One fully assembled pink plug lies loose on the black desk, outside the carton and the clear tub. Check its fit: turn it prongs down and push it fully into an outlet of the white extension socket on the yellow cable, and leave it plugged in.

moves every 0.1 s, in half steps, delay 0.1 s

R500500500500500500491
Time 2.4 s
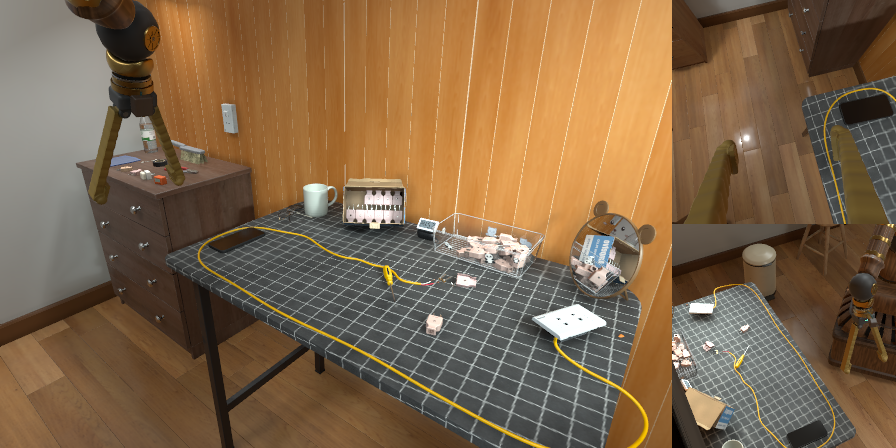C523 R394569460476594526572500570140

R509500497499496498500
R527502491501492496482
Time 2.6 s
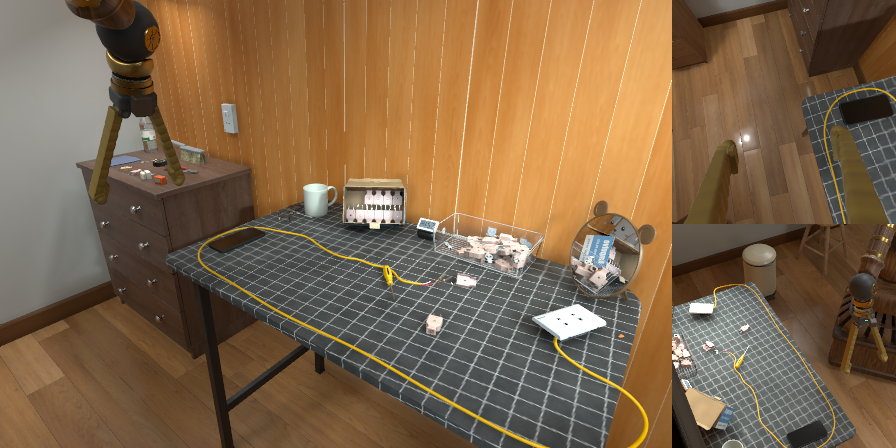C523 R395569460476594525571500570140

R547504484502486493500
R564506478504480488473
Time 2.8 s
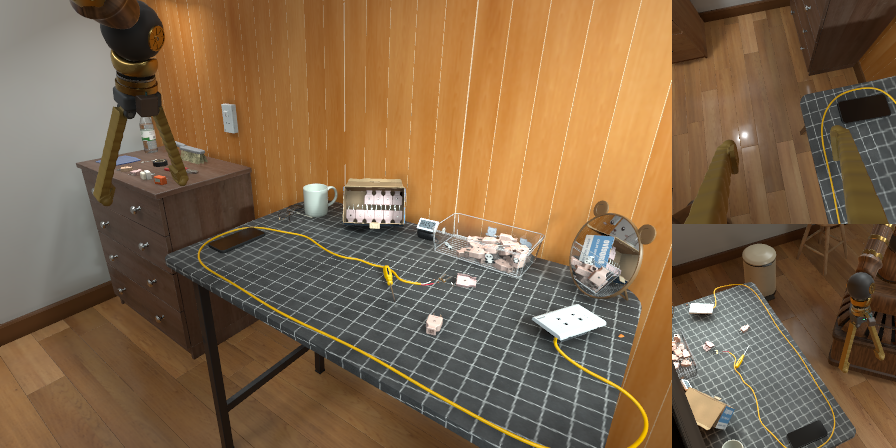C523 R400570458477594525567497574133

R578508474504478482500
R587510471505476477479
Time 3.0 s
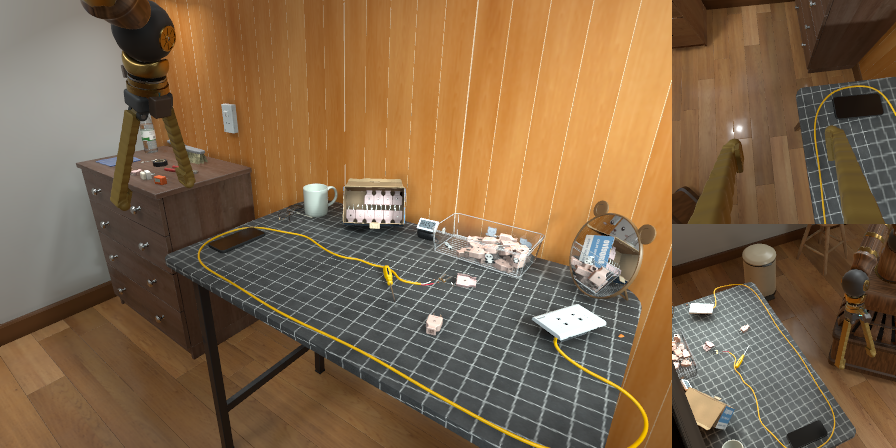C523 R406571456479595525562493578120

R593510469506476473500
R595510468507476472487
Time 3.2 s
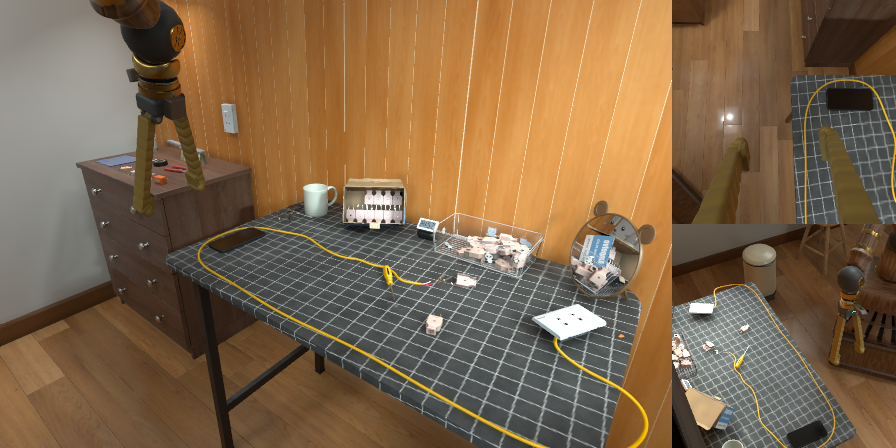C523 R416572453485596525553486583104

R597510467507476470500
R597512467507478470485
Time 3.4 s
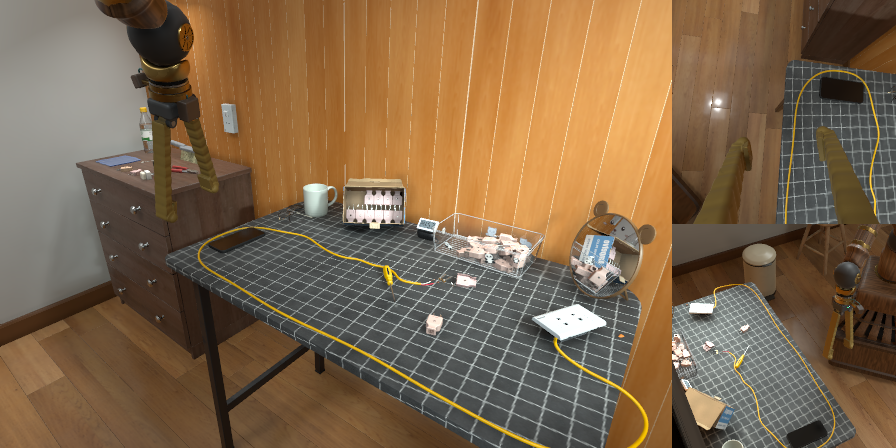C523 R427573449492596527544479587096

R597512467506478473500
R599512467504476473486
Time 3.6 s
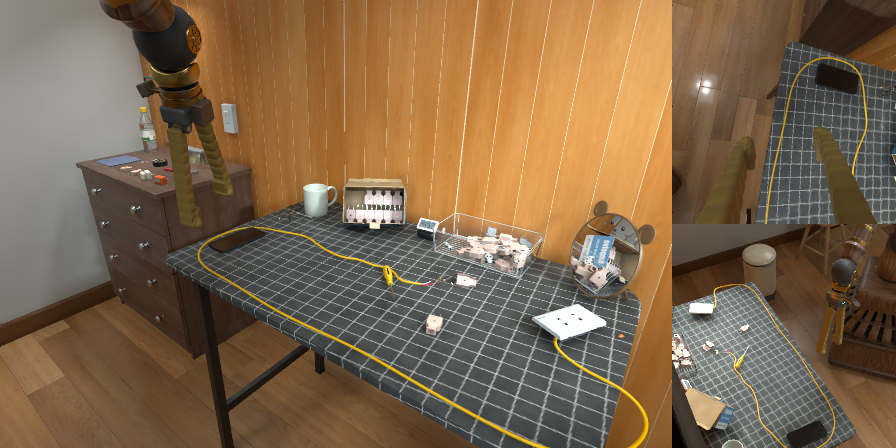C523 R437575446499596530534472590086

R599514467501474477500
R598514465499474479486
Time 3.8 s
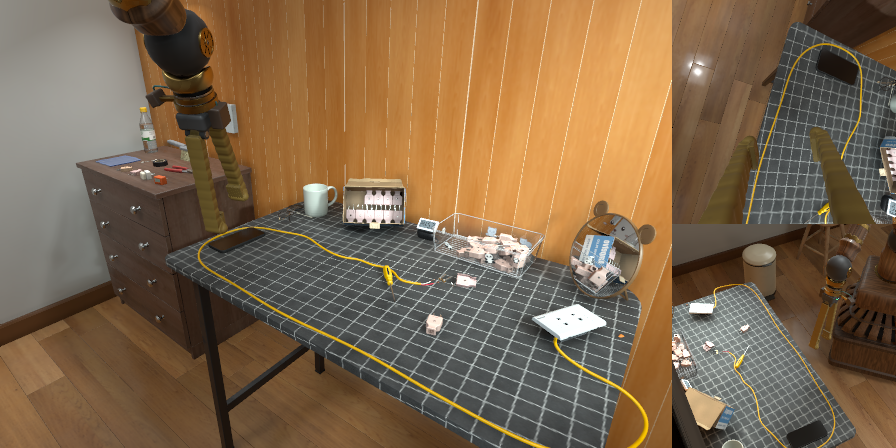C523 R448576442505595531522469592077

R598516465498474482500
R598516465495474485486
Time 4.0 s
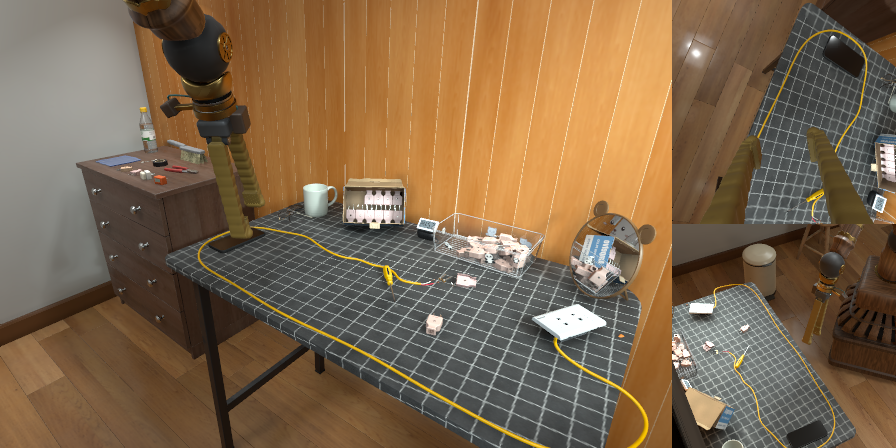C523 R459578438508595532510468594068

R597516467495474485500
R597518467495474485486
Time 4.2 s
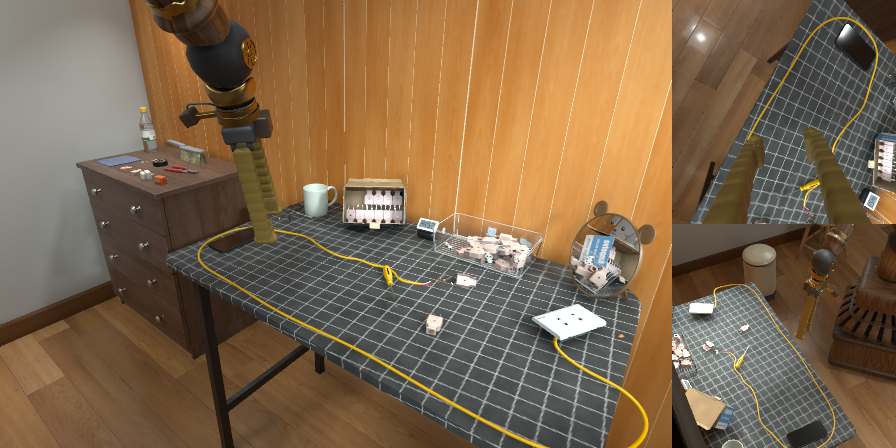C523 R470580434509595531499469595058

R598520465494472483500
R598522465492472484500
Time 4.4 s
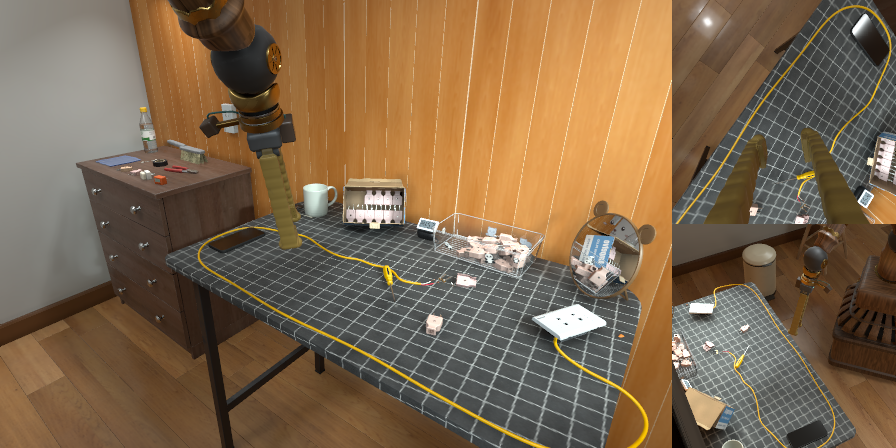C523 R480582431511595530487471595050

R596522465493472485500
R594524466493472485500
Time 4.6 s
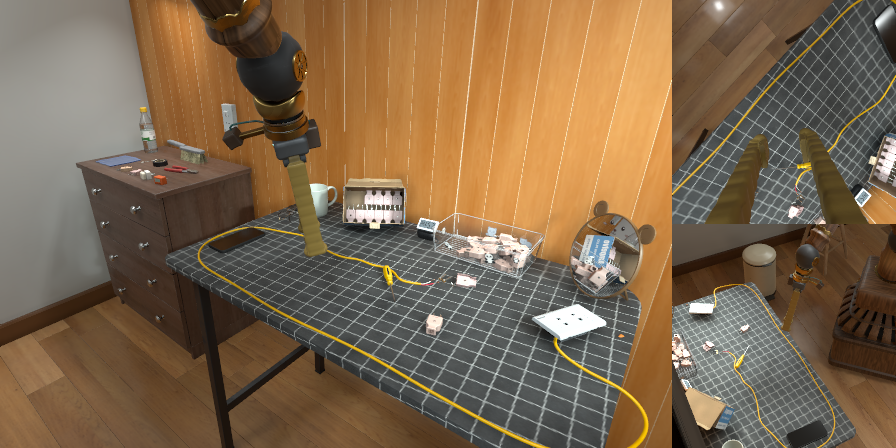C523 R491584427512595529475474593048

R594524466494472483500
R597526467492470484500
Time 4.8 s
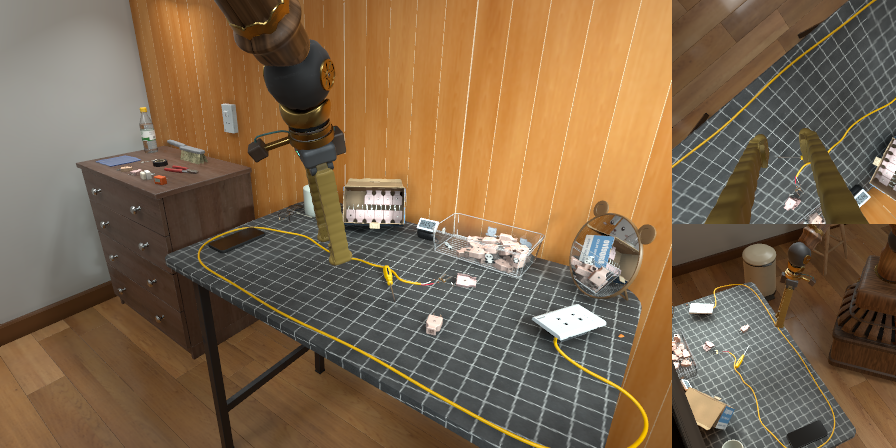C523 R501587423514595529463478590048

R595528468491468486500
R591532469491468486500
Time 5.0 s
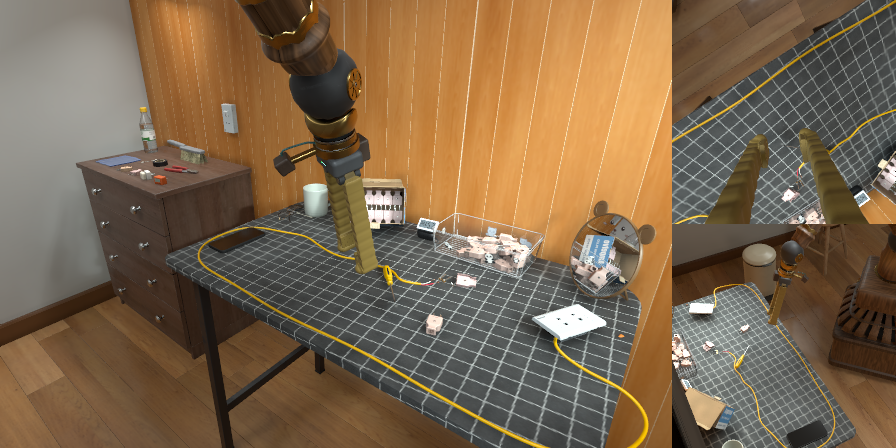C523 R512590420515595528452482586048

R584532474491468486500
R578534476489468491500
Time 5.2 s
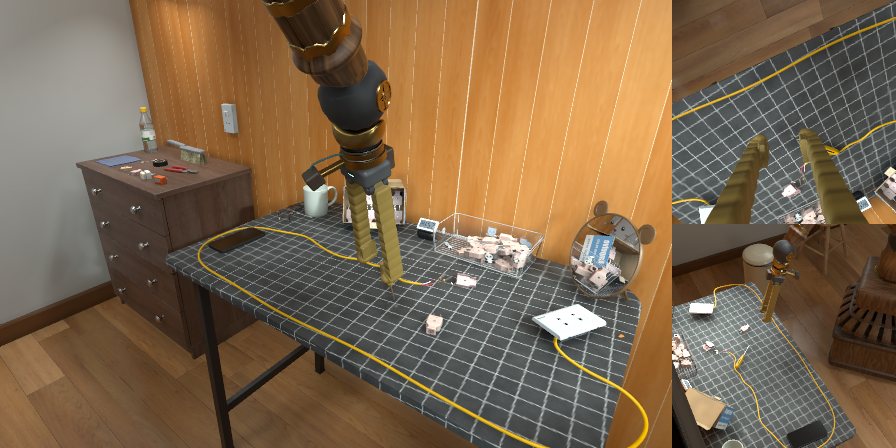C523 R522594416516595527440487579048

R573534478487468494500
R565536480486466496500
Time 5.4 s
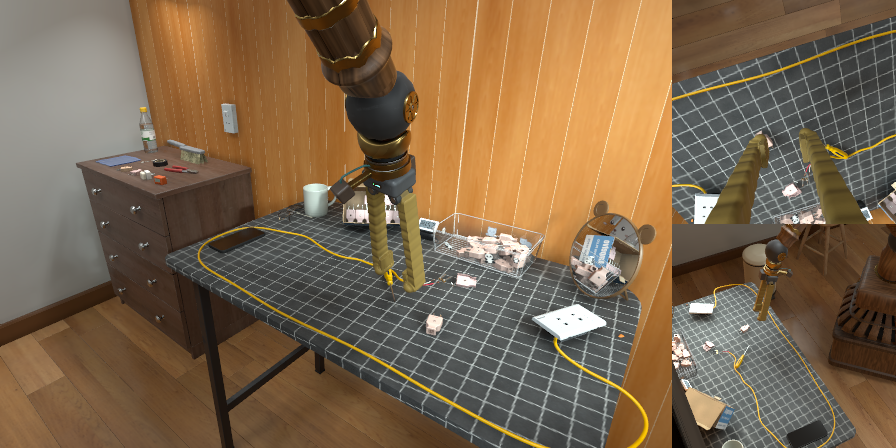C523 R530597414514596525431492572048

R556538485489466498500
R549540488490466497500
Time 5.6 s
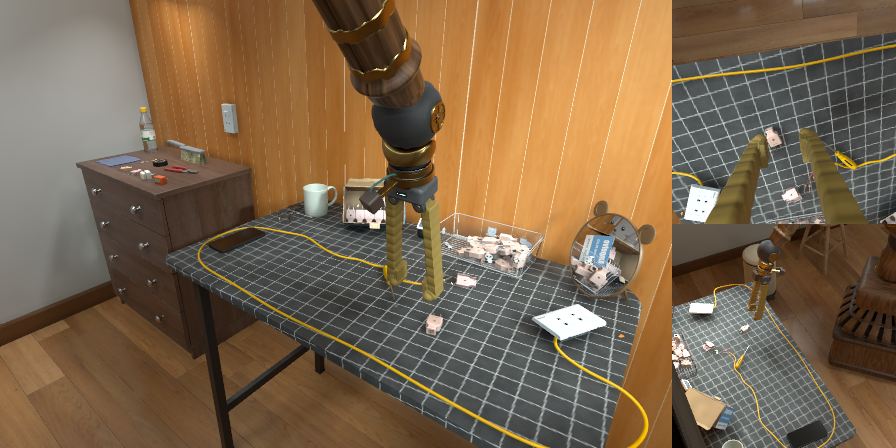C523 R537601412512597522422496562048

R538538494492468496500
R530538496495474497500
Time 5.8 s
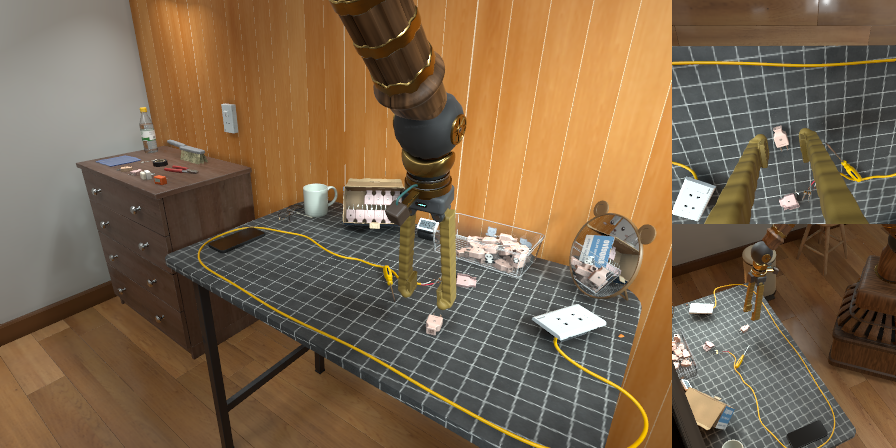C523 R542606411510597520414498551048

R521534499497482499500
R513534502497490499500
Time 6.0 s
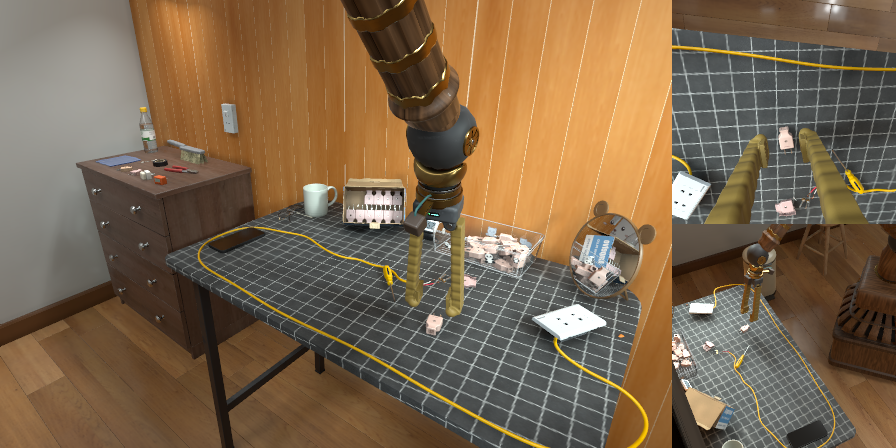C523 R545610410508598520410499543048

R507524502
R503510501
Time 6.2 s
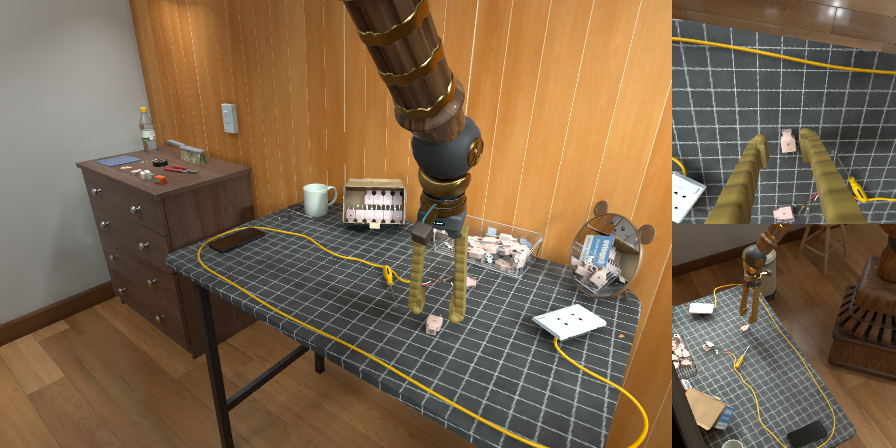C523 R546614411508598519409500541048

hold
hold
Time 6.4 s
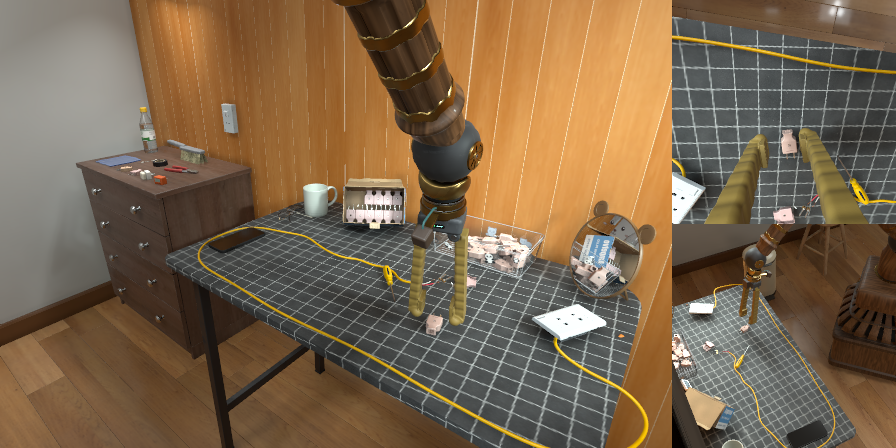C523 R546614411508598519409500541048

R498500501
R496510501
R496522501
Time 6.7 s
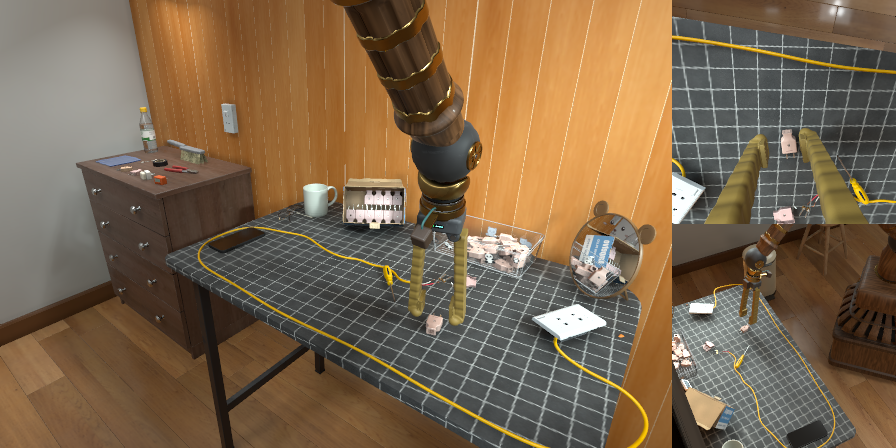C523 R546615411508598519409500541048

R494530502
R492534501500502500490
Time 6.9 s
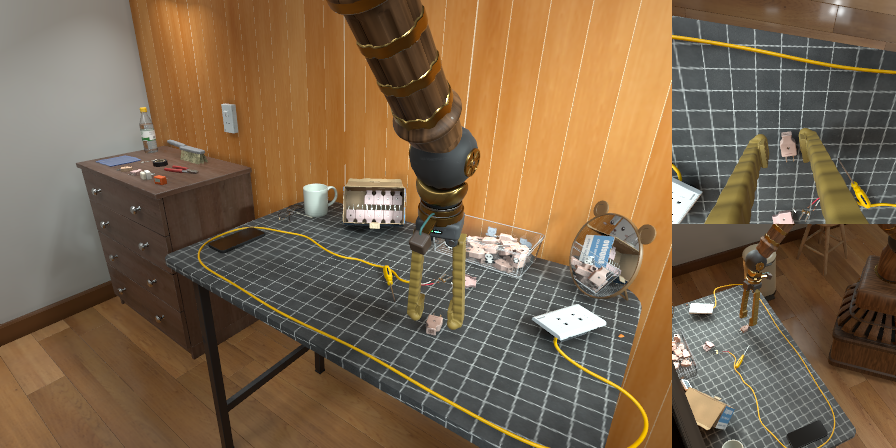C523 R546618411508598519409500541048

R494532500
R496528501500500500480
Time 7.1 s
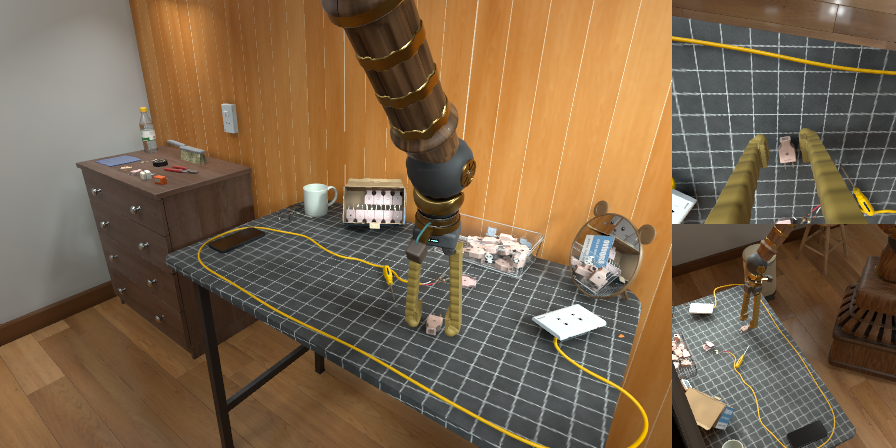C523 R545622411509598519409500542048

R499522503
R498516501
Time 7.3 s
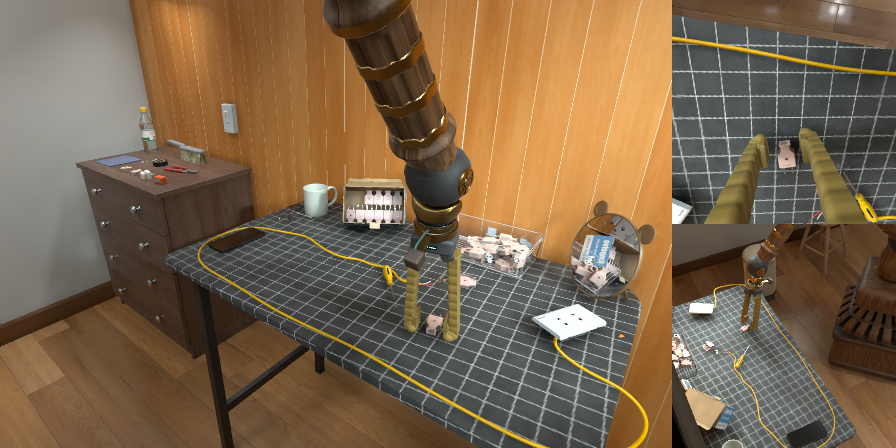C523 R544624411508598519409500541047

hold
R500500500
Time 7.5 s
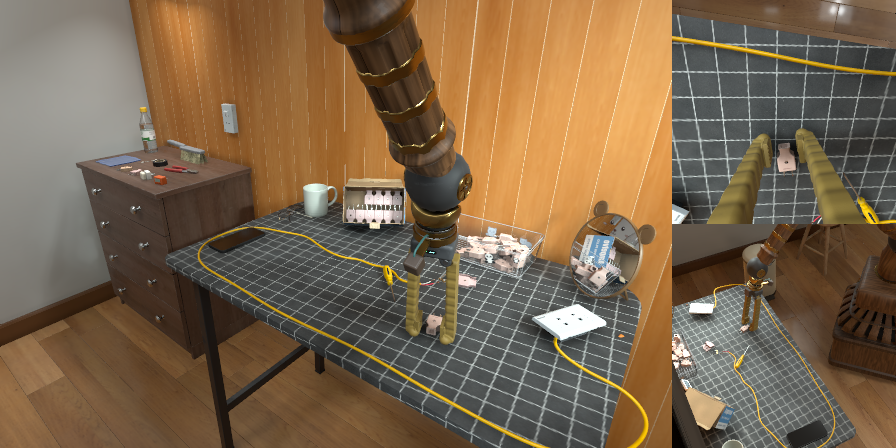C523 R544626411508598519409500541035

hold
R500500500500500500472
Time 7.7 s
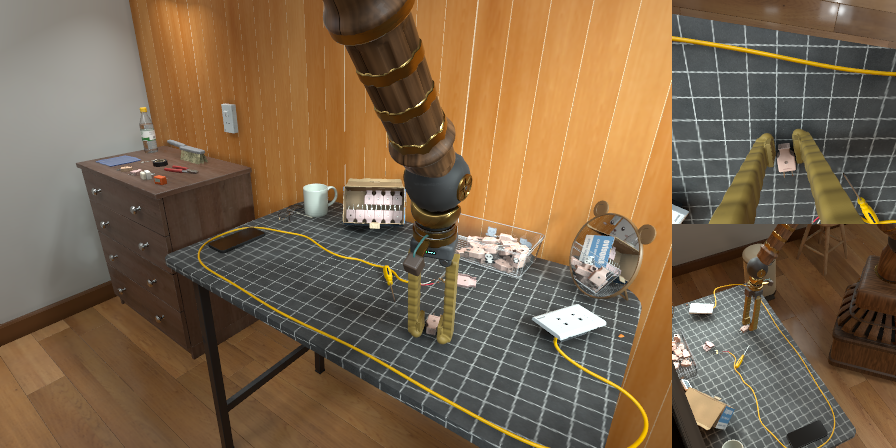C523 R544626411508598519409500541028

hold
hold
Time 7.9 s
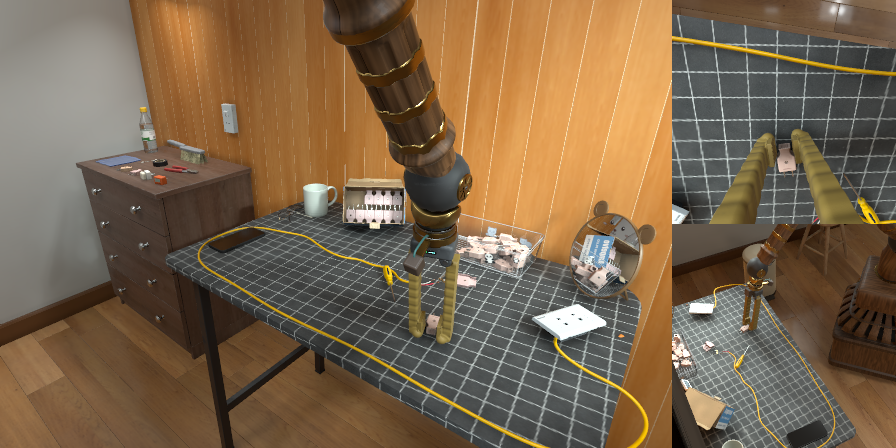C523 R544626411508598519409500541021

hold
hold
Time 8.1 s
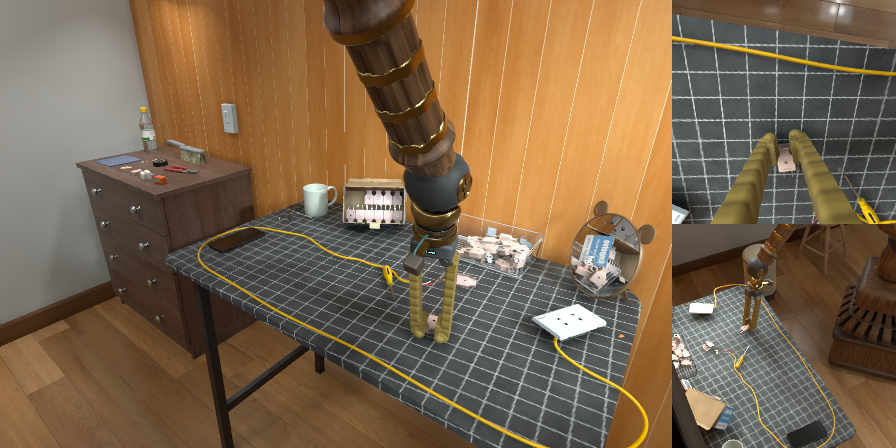C523 R544626411508598519409500541017

hold
hold
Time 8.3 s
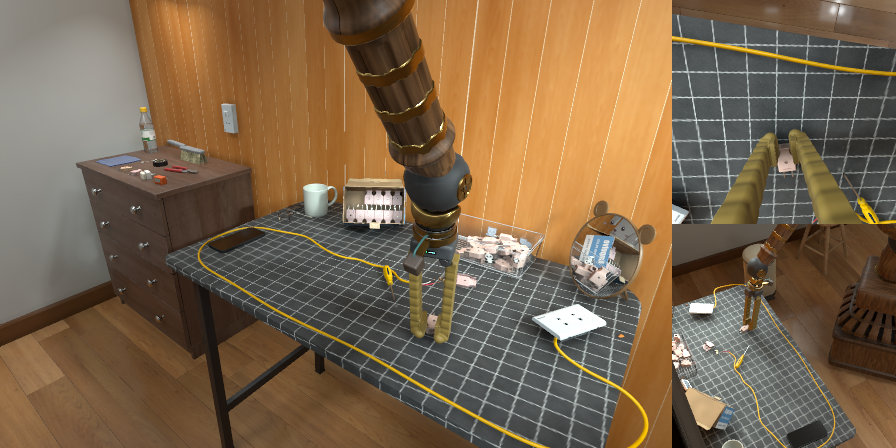C523 R544626411508598519409500541016

hold
hold
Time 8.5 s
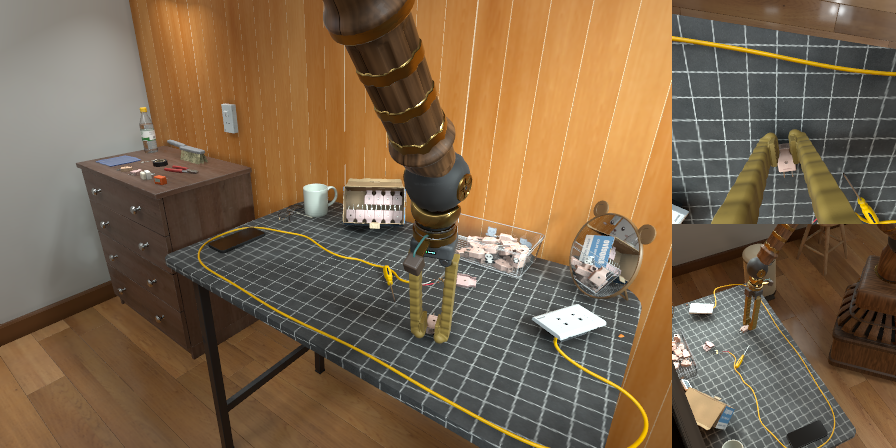C523 R544626411508598519409500541016

hold
R503482501
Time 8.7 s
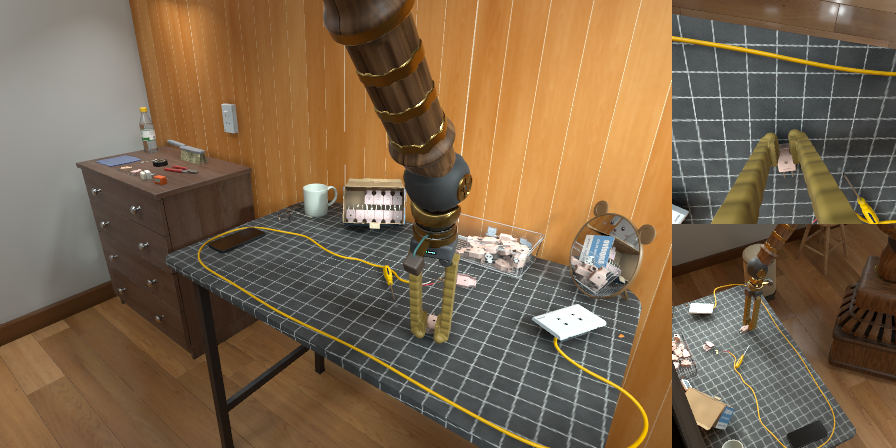C523 R544626411508598519409500541016

R506462500499498498500
R513450500494490494500
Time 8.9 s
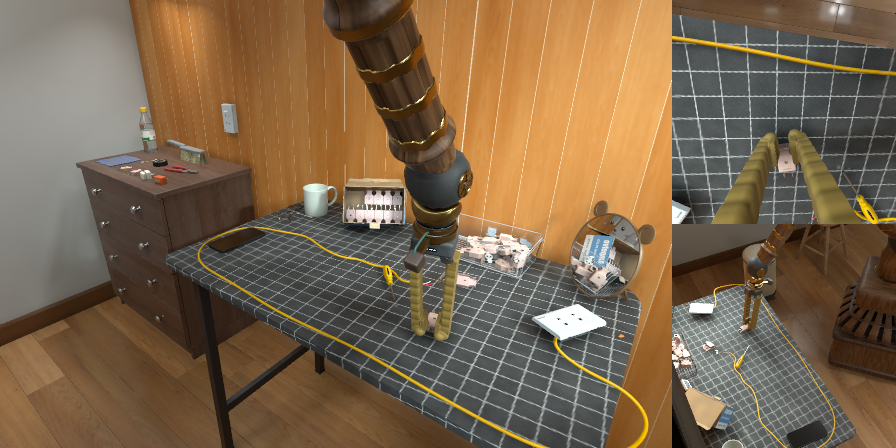C523 R545623411509598519409500541015

R517450501487482487500
R523454499482476485500
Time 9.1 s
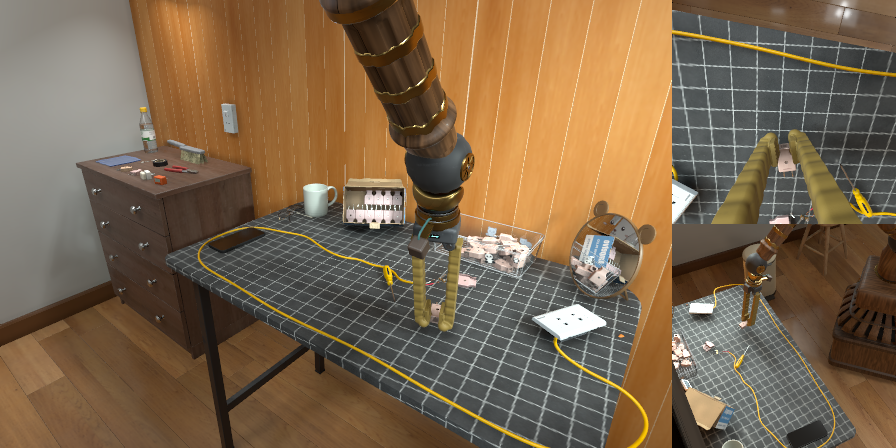C523 R546618411511598516407504536015

R527462499481474481500
R529468499481472481500
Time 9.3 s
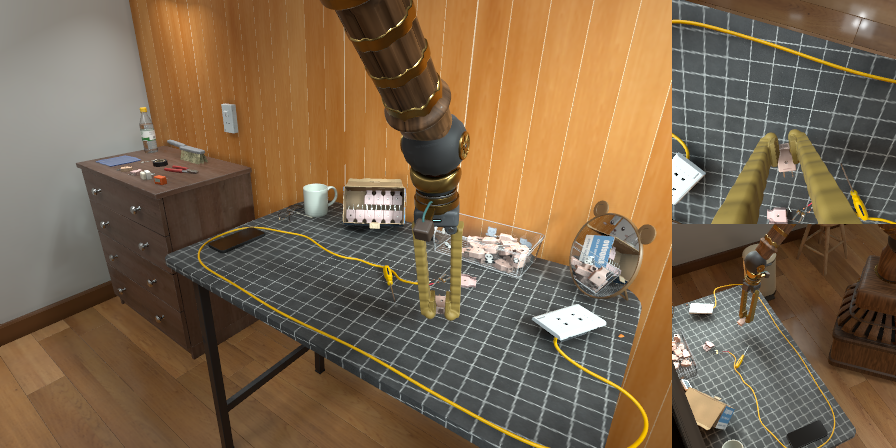C523 R549613411515598511404512527015

R530468501481472481500
R532472500481472481500
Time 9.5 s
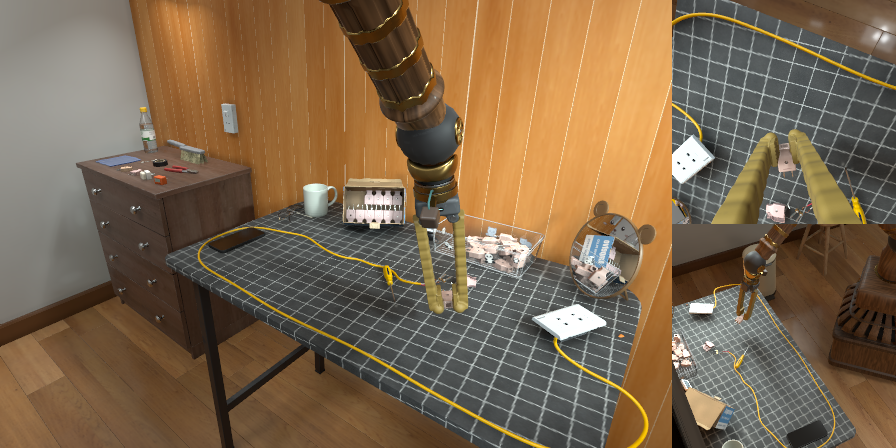C523 R553609411522597505403521512015

R536474500481472481500
R539474502481474481500
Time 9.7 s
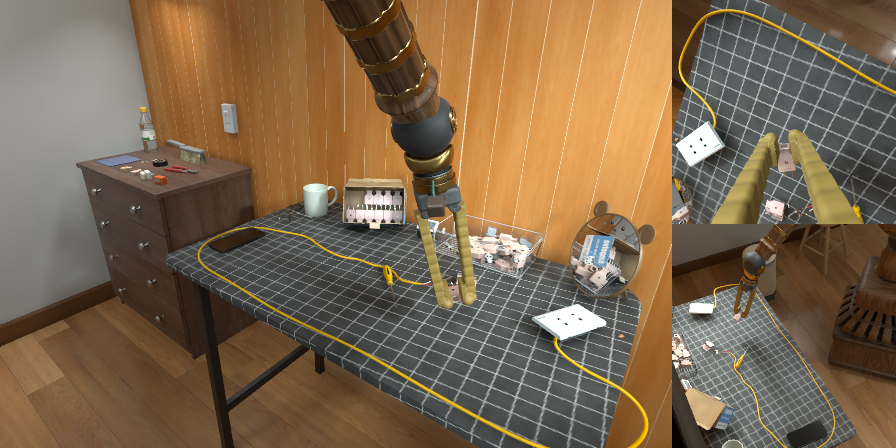C523 R556607411527596502404527503015

R540476501483474480500
R540478501483472480500
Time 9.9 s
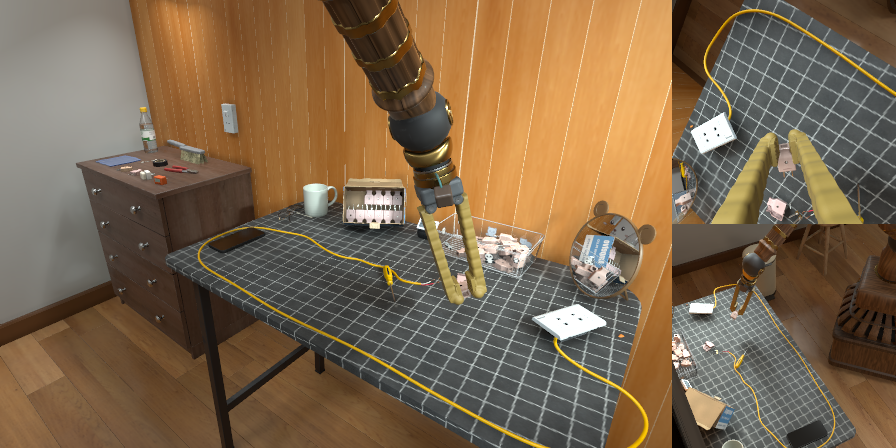C523 R560604411533594498406533491015

R543480502481472481500
R545480502481472481500
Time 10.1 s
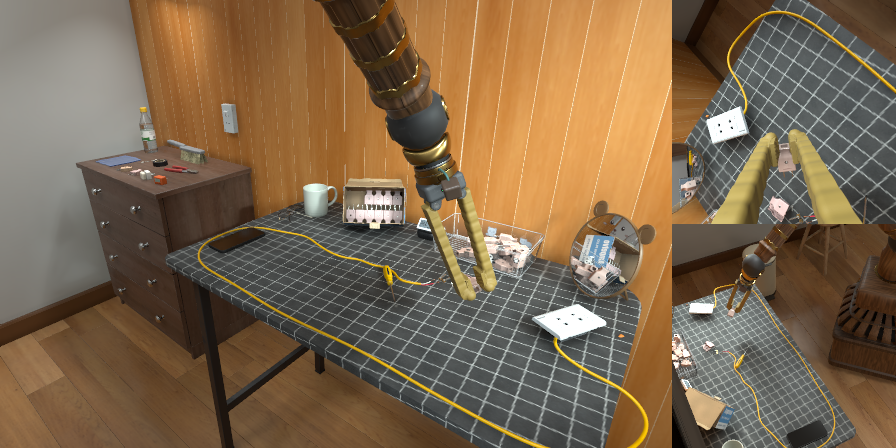C523 R565602412540592496410538479015

R545482502483472480500
R547484501483472480500
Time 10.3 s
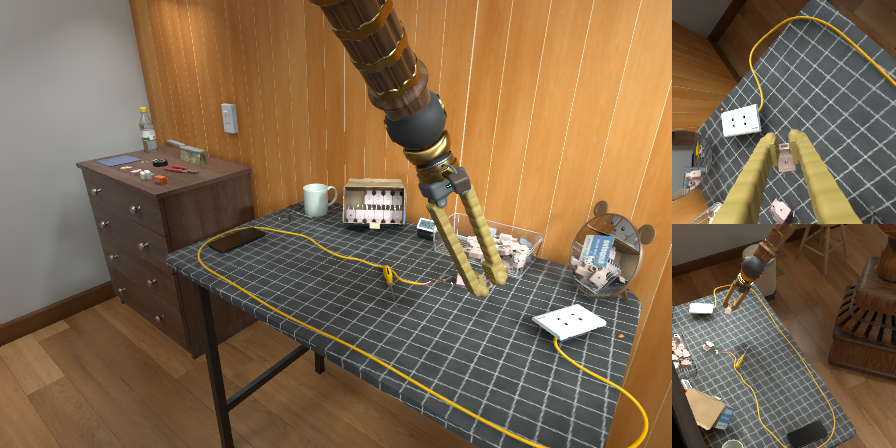C523 R570600412546589494415542466015

R547486501481472481500
R547488503481474481500
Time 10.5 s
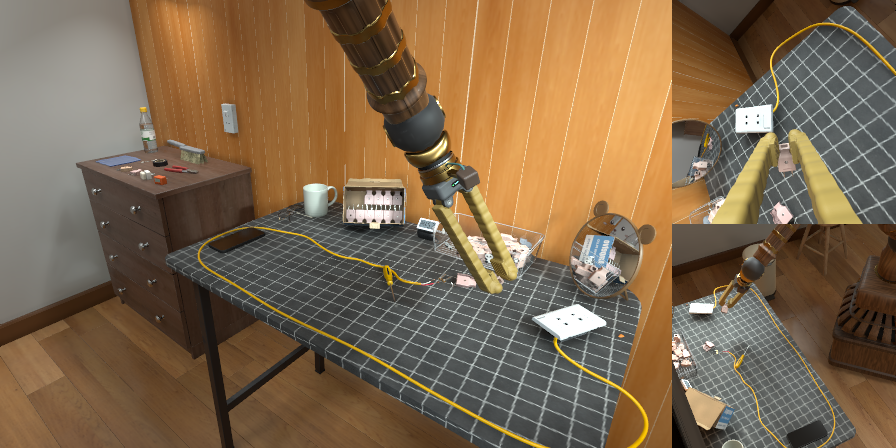C523 R575598412552585493423544455015

R547488503482474479500
R549490502482472479500
